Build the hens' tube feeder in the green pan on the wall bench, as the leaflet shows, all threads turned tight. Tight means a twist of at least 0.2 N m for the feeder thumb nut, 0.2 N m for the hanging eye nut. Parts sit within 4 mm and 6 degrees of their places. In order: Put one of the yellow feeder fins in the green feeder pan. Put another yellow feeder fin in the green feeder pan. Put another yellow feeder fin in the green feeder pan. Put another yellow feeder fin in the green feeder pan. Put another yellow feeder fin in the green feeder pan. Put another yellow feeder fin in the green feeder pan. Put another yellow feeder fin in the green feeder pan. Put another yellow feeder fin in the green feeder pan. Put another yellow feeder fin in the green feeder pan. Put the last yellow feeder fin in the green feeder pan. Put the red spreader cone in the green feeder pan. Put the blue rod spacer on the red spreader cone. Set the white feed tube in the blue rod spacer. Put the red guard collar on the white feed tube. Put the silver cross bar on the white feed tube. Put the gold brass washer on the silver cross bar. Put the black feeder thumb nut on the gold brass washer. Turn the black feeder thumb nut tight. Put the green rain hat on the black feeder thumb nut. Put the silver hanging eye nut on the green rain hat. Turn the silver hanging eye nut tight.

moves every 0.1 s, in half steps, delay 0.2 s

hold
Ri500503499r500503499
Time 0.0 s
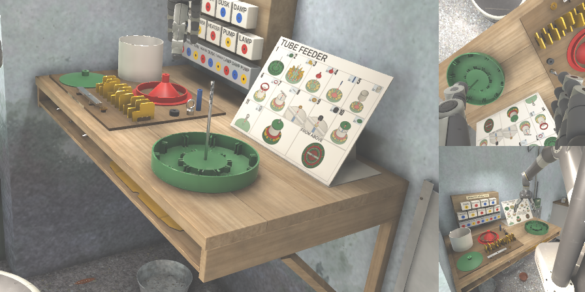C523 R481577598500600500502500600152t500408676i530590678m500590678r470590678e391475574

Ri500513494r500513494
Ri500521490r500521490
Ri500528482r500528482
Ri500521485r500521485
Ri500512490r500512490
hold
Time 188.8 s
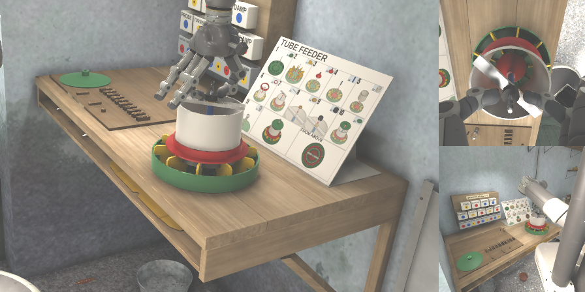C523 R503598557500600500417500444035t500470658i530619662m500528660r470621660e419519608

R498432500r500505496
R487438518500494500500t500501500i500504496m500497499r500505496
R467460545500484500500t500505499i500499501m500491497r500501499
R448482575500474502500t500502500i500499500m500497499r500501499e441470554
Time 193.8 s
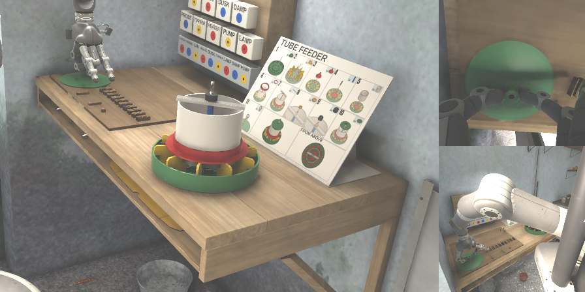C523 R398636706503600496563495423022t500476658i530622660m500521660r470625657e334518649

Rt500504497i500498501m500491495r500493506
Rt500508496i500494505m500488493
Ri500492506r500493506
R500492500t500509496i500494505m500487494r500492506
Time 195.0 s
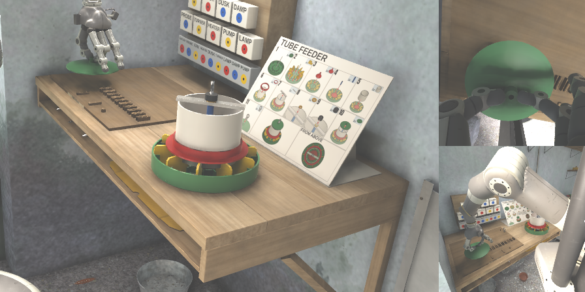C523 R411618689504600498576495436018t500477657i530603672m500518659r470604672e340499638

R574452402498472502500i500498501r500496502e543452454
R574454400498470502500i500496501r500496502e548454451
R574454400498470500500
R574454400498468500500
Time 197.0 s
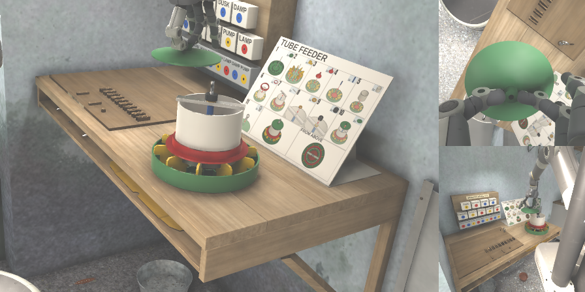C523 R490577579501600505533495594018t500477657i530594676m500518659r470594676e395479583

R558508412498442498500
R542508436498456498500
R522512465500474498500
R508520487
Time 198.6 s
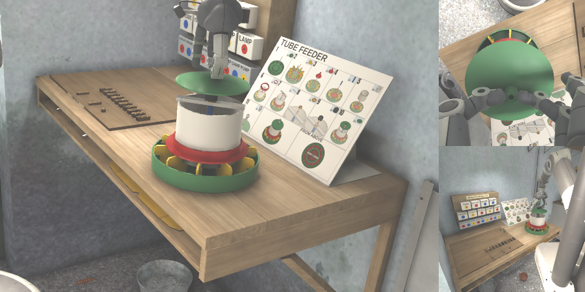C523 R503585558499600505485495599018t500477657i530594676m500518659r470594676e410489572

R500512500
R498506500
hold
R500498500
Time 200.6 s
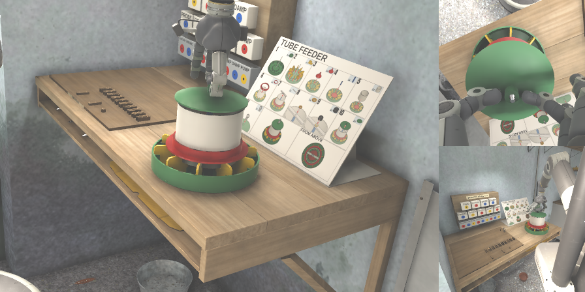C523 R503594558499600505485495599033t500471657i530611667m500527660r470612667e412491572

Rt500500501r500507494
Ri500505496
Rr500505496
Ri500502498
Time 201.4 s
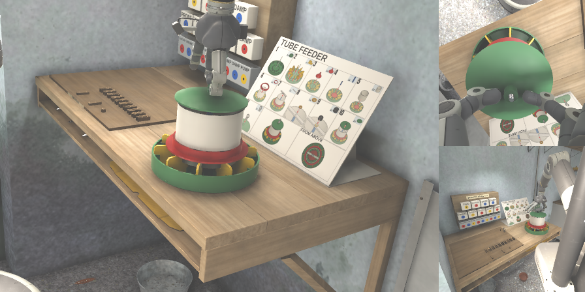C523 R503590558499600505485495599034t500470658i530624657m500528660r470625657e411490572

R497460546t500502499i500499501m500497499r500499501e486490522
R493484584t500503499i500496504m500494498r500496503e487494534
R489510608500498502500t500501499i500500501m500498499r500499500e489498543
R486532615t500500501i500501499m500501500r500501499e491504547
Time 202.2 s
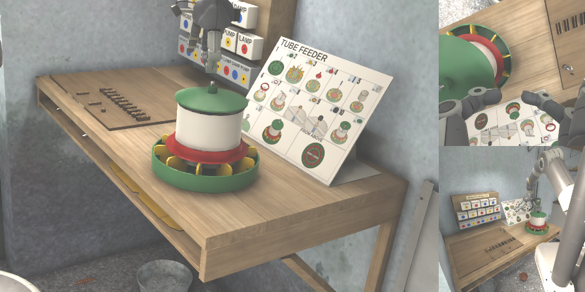C523 R499592594499600505484495599031t500472658i530621660m500526660r470625657e407489587

R482562606i500504496e501524549
R482562604e503530549
R484564605502498498500e505534549
R484568605e504540551
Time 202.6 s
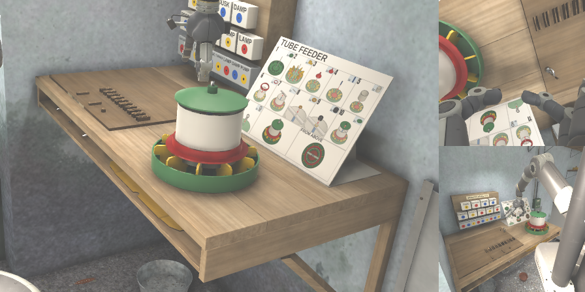C523 R495605618498600504484495599031t500472658i530621660m500526660r470625657e407495598

R483568597
R484568591
R489556571
R493542547
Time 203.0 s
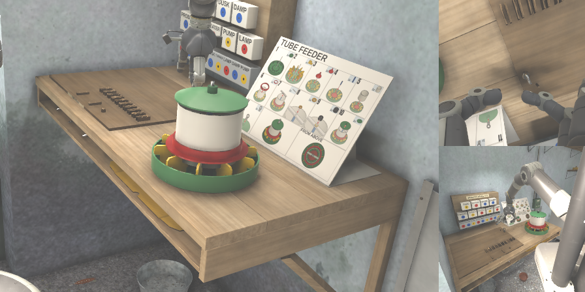C523 R491621640499600505484495599031t500472658i530621660m500526660r470625657e409505610

R496522524
R499506508
hold
hold
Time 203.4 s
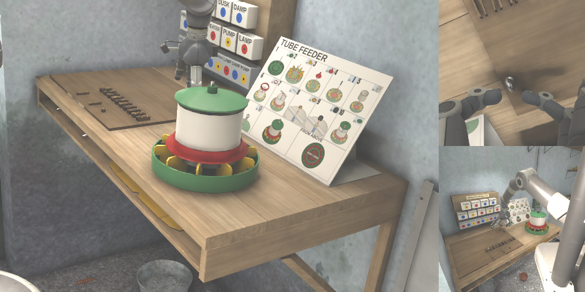C523 R490627647499600505484495598031t500472658i530621660m500526660r470625657e410510613

R500500500
R500500500
R500504500
R500518498
R500534498500502500500
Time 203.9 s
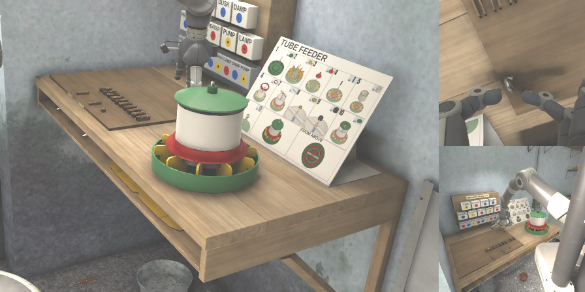C523 R490627647499600506483494598031t500472658i530621660m500526660r470625657e410510613

R500548498
R500552500500502500500
R500544500
R500530500500502498500t500505500i500503497m500495500
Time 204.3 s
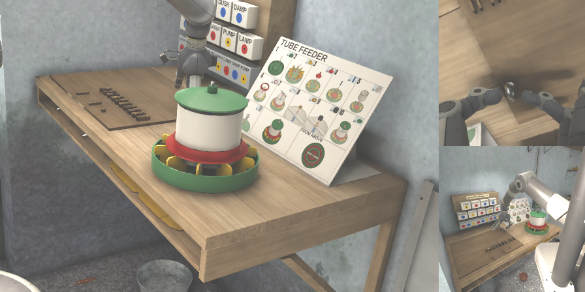C523 R490637647499600505485495599031t500472658i530621660m500526660r470625657e412515614

R500516498
R498506498500500500500
Rt500503500m500495500
Rt500503500m500495500
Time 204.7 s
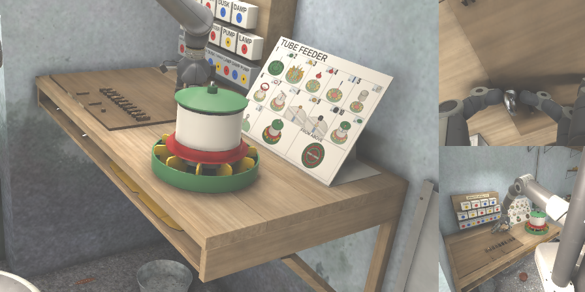C523 R490641647499600505486495599022t500476657i530620661m500522660r470625657e413517615

R500498500
Rt500499499m500498499
R500496500t500502498i500502499m500495497r500495504
R500486500t500505497i500497502m500490495r500493506
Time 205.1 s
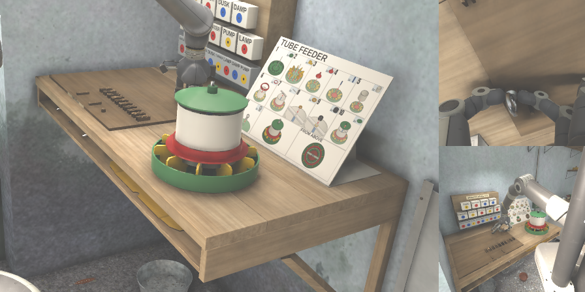C523 R490641647499600505485495599019t500477658i530620661m500519660r470625657e413517614

R500470498t500506497i500493505m500490495r500493506e490484502
R502442488500498500500t500507497i500492506m500490495r500492506
R502422474500494500500t500508497i500492506r500492506
R507414442500488500500i500492505m500490496r500492506
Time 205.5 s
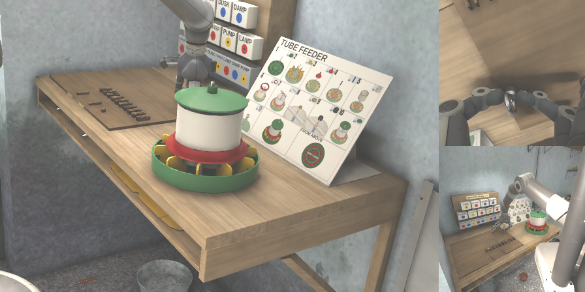C523 R490634646499600505485495599016t500477657i530615665m500517659r470617663e411513614

R511418415500484502500i500492505r500492505
R513426401500478502500i500492505r500492505
R514432395500472500500i500492505m500489495r500492505e495454443
R518432396500466500500i500492505r500492505
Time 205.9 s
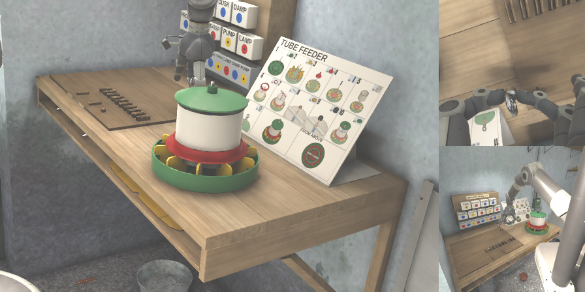C523 R492616629499600505472494596016t500478657i530606671m500517660r470607670e409500602

R520430398498462502500i500494503r500492504
R520430398498464502500
R518434396500468502500
R517440391500476502500i500498500r500496501
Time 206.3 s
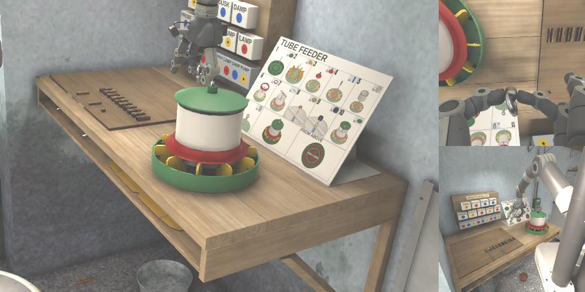C523 R496601606498600505447495585016t500478657i530598675m500517660r470598675e408492589

R517446387498484500500e501486454
R515450387498488500500i500497501e500488458
R513452389500492500500e503492456
R515454391500492500500
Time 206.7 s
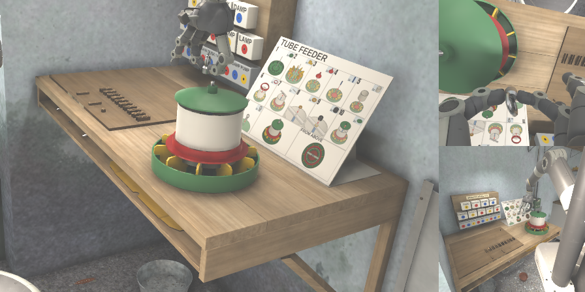C523 R500588582497600504435495576016t500478657i530596676m500517660r470594676e408488577

R513460401500492502500
R509474429
R505486456498498500500
R501492480
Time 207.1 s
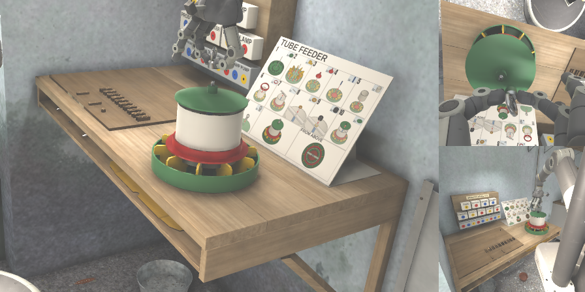C523 R502580560496600505431494573016t500478657i530594676m500517660r470594676e409488568

hold
hold
hold
hold
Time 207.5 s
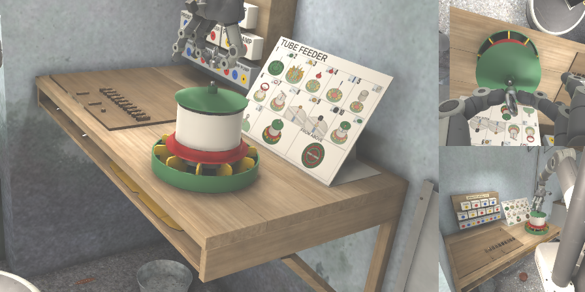C523 R503579558497600504431495572016t500478657i530594676m500517660r470594676e409487567

R500518500502500498500
R502534500503500496500
R502538498503500496500
R500532498
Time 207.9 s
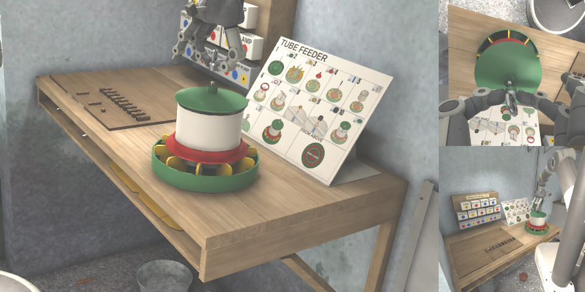C523 R503583558498600505431495572016t500478657i530594676m500517660r470594676e410488567

R498526498
R500518500
R500510502
hold
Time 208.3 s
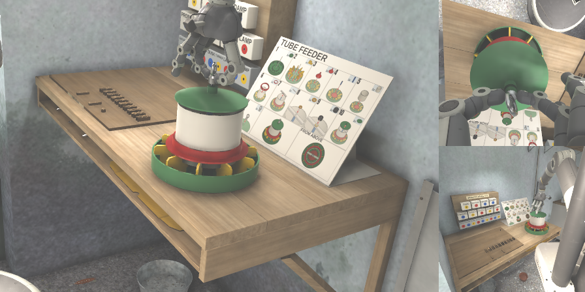C523 R503589558498600506431495572016t500478657i530594676m500517660r470594676e411489566

hold
R500502500500504500500t500507497m500487493
R500500500500512500500t500508497m500486493
R500500500500530500500
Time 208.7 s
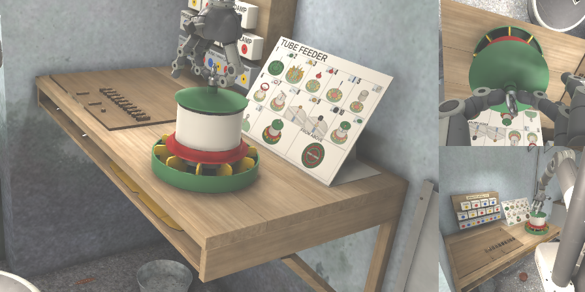C523 R503589558499600505432495573016t500478657i530594676m500517660r470594676e411489566

R500500500500552500500e497498518
R500500500500574500500
R500502500500592500500
R500502500500598500500e493498535
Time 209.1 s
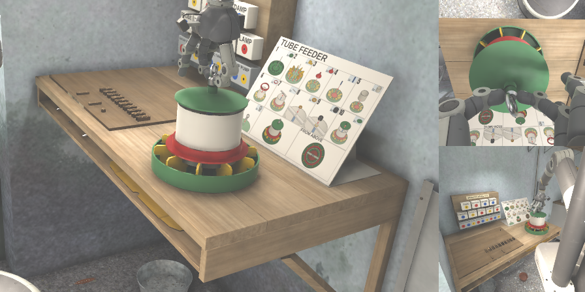C523 R503589558501600505464495593016t500478657i530594676m500517660r470594676e410488570

R500500502500600500500
R500502502500600500500
R500502500500602498500e496508540
R500502500500604500500
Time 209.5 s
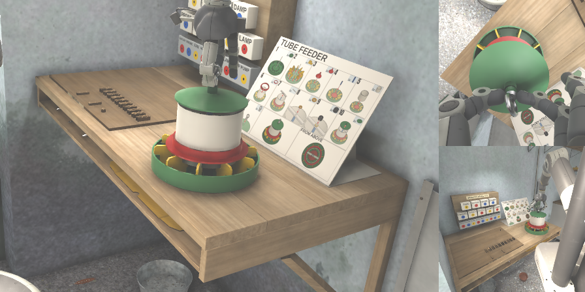C523 R503589558505600503540495592016t500478657i530594676m500517660r470594676e409488577

R500502502500604500500
R502502500500604500500e505520547
R500502500500606500500
R502502500500608500500
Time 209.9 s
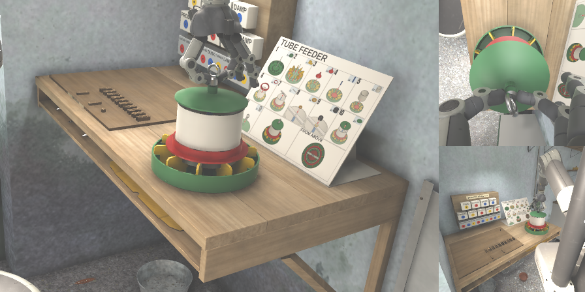C523 R503589558506600499594495534016t500478657i530594676m500517660r470594676e409492587

R502502500500608500500e511536544
R502502500500608500500
R502502500500610500500
R500502500500612500500e521548536
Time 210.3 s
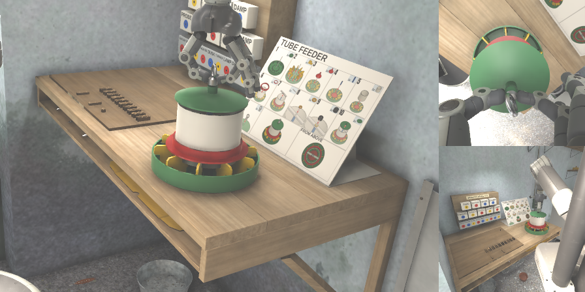C523 R503589558503600495588495452016t500478657i530594676m500517660r470594676e412499597

R500502500500614500500
R502502500500614500500
R500502500500614500500e523550520
R500502500500614500500
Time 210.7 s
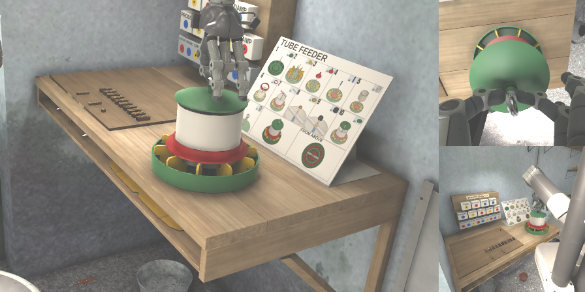C523 R503589557498600494519495402015t500478657i530594676m500517660r470594676e416509603

R500502500500614500500e523550512
R500502498502614500500
R500502498502614500500e521550505
R500502500502614500500
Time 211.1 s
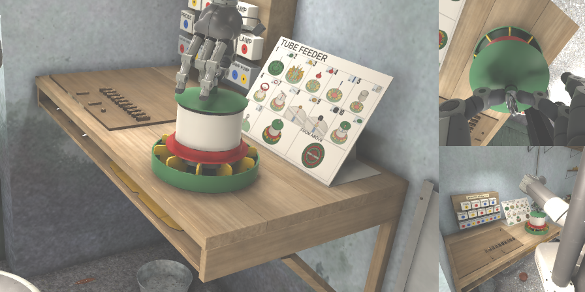C523 R503589557495600498435495424016t500479657i530594676m500518660r470594676e420520607

R500502500500614502500
R500502500502614502500e516554504
R500502500502614500500
R498502500500614500500t500506497m500488494
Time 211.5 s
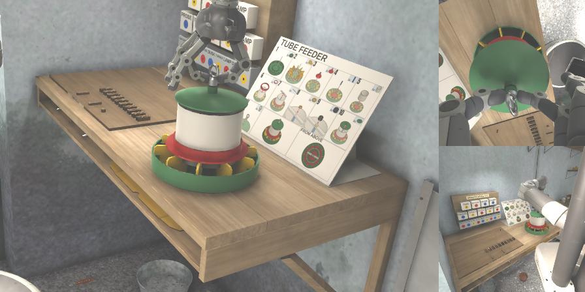C523 R503589558495600503400495502015t500479658i530594676m500518660r470594676e424532609

R500502500500596500500t500503499m500495498
R500502500502568500500t500499500m500501500
R498502500502538500500t500498500m500502500
Rt500497500m500503500
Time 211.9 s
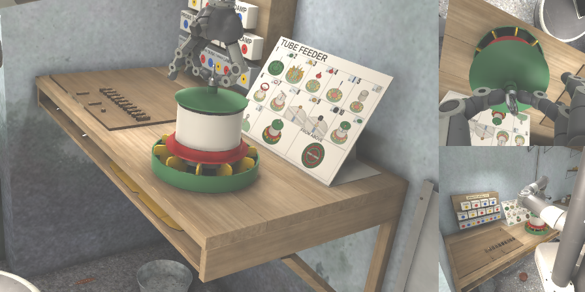C523 R503589558499600506427495568017t500478658i530594676m500518660r470594676e425541610

R500502500500502502500t500496500m500504500
Rt500490500i500513494m500510500r500512494
Rt500490500i500520489r500517491
Rt500494500i500523486r500521488
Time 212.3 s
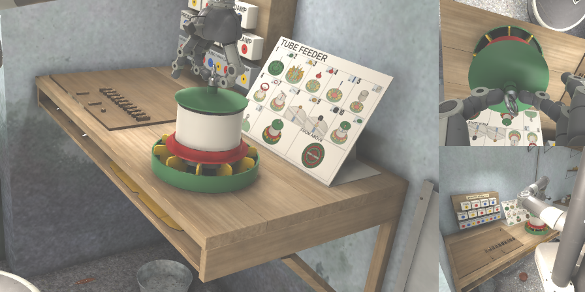C523 R503589558498600506431495572026t500474658i530596676m500523660r470596675e426542610

R498500500500490498500t500498500r500515490
R500500498500468498500i500512491r500512491
R500498500498440500500i500507494r500509493e496472497
R500498498498410500500i500505495
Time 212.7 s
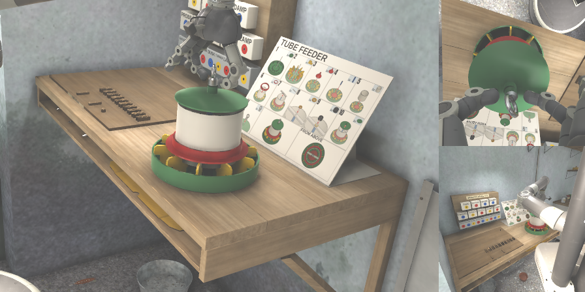C523 R503589558499600506423495564039t500468657i530619662m500530660r470617663e425541610

R500500500498392500500r500504497
R500498500498388498500i500502498r500503498e486452498
R500498500498386498500
R500500498498384498500
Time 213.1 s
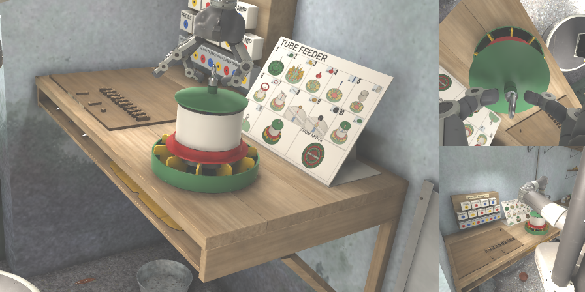C523 R503589558496600502400496491039t500468658i530624657m500530660r470624657e423530609

R500500498501386496500e483450493
R500498498501386496500
R500500500500386498500
R500500500500386498500e485452479
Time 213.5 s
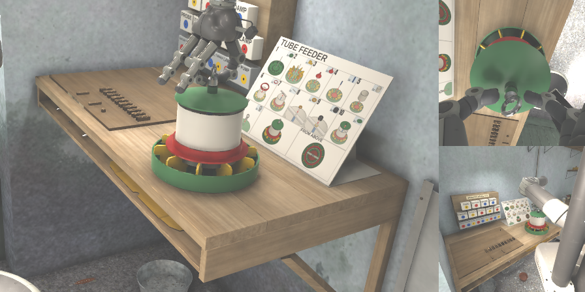C523 R503589557498600499445498416039t500468658i530625657m500530660r470625657e419518607

R500498498500388498500
R502498500502386498500
R502498502502386498500e489456466
R502500500500386500500
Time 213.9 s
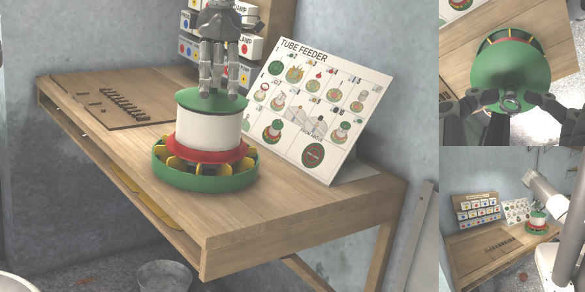C523 R503589557500600499532500405039t500468658i530625657m500530660r470625657e416507601

R502500502500386500500
R500498500500390500500e493470465
R500498500500392500500
R500500502500390500500
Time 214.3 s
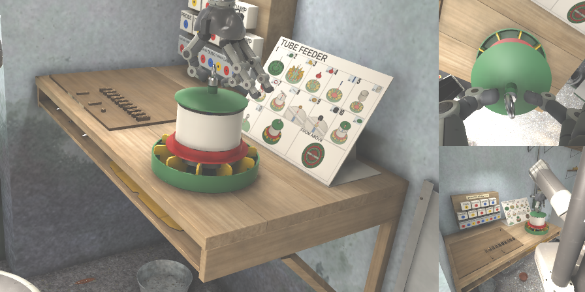C523 R504589557500600500593500464039t500468658i530625657m500530660r470625657e414499593

R500500502500392500500e493478467
R500500502500392500500
R500500502500390500500
R498498500500392500500e495484469
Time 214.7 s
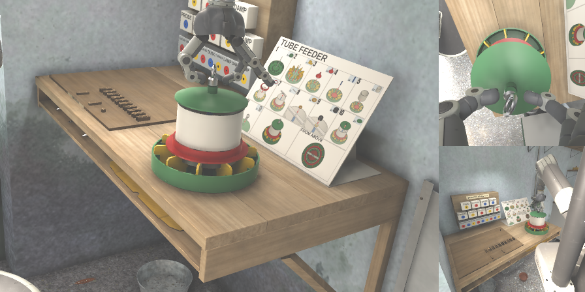C523 R504589558500600500588500547039t500468658i530625657m500530660r470625657e412494585

R498498500500392500500t500504500m500496500
R498500502500394500500t500505500m500495500
R498500500500396500500t500505500m500495500
R498500500500396500500t500504500m500495500e498492475
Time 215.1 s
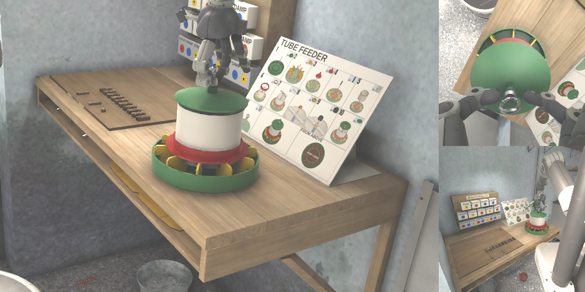C523 R503589558500600500523500597034t500470658i530625657m500527660r470625657e411490577

R498500500500396500500m500495500
R498500502500408500500t500503500m500495500
R498500498500428500500t500503500m500495500
R498500498500452500500t500504500m500495500
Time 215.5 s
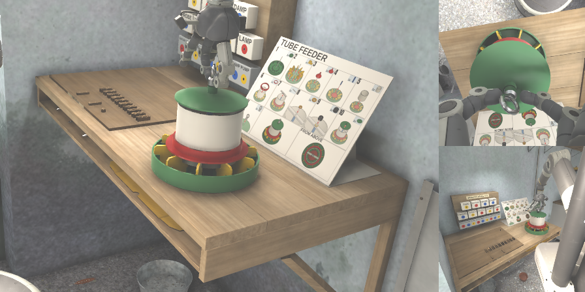C523 R503589558500600500448500585024t500474658i530625657m500521660r470625657e410488571

R500500500500480500500t500504500m500495500
Rt500501500m500499500
Rt500502498i500498502m500495497r500498501
Rt500505496i500494505m500490494r500495505
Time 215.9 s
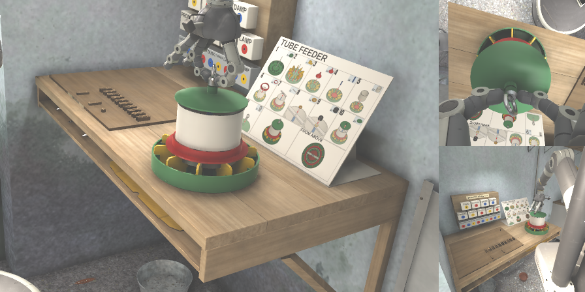C523 R503589558500600500431500572019t500476658i530625657m500518661r470625657e410488569

R500500502500514500500t500508495i500493506m500486492r500492507
R500500500500538500500i500492506r500492506
R500498500500564500500t500509496i500492506m500486493r500492506
R502498500500588500500i500492506r500492506e504508529
R502498500500600500500t500508497i500492505r500492505
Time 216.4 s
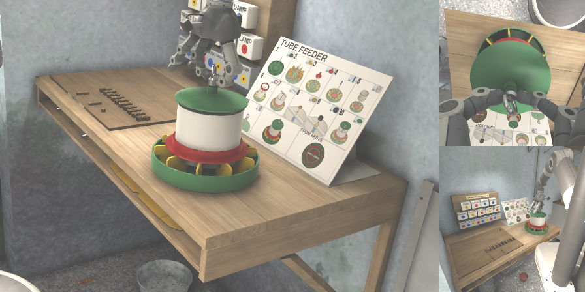C523 R503589558500600500447500585016t500477657i530617663m500517659r470616664e410488571

R502498500500604500500i500492505r500492505
R502500500500606500500i500492505r500492505e505512533
R502500500500606500500i500492505r500492505
R502500500500608500500i500492505r500492504
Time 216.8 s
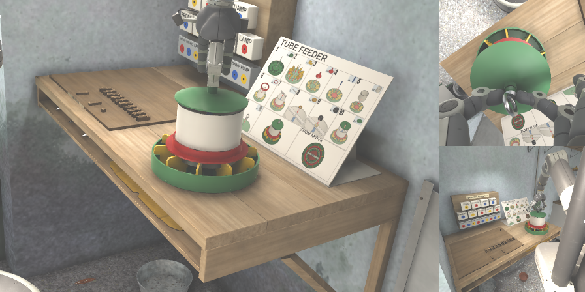C523 R503589558500600500521500598016t500477657i530608669m500516660r470607670e411491578

R502500500502610500500i500491504r500495503e507518535
R500500500500610500500
R500500500500608500500i500495502r500497501
R500500498500608500500r500498501
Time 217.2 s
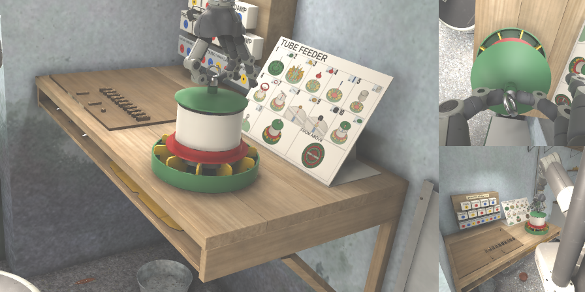C523 R504589558500600500588500548016t500477657i530598675m500516659r470599675e412495586

R500500498500610500500e508526538
R500500500500610500500r500498501
R500500500500610500500
R500500498500614500500r500499500e508536538
